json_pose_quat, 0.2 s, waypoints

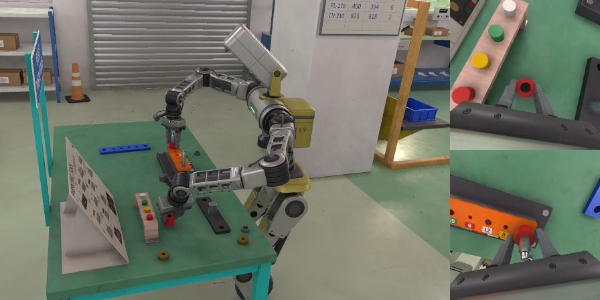R 425 -182 95, 0 0 -100, 65 -76 0, 47. L 457 337 32, 17 -47 -87, -94 -35 0, 35. Base. Camera 505 1631 861, -16 -90 -40, -99 15 6
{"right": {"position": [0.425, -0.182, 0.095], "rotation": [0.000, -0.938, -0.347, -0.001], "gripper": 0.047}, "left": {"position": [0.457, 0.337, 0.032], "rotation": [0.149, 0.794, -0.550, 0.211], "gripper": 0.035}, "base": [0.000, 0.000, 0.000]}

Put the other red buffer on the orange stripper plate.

{"right": {"position": [0.445, -0.195, 0.162], "rotation": [0.000, -0.939, -0.343, 0.001]}, "left": {"position": [0.443, 0.272, 0.094], "rotation": [0.147, 0.794, -0.552, 0.209], "gripper": 0.000}, "base": [0.000, 0.000, -0.001]}
